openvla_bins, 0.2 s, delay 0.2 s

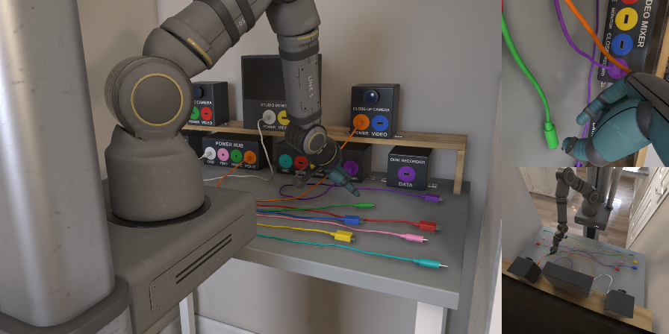R 231 52 948, 70 69 15, 2 -24 97, 9, tips 13 24 104, 13 55 105, 5 36 62. Base. Camera 363, -3 -96 -28

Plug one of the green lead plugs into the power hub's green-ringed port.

129 134 130 128 128 128 31 128 128 128 128 128 128 128 128 128 128 128 128
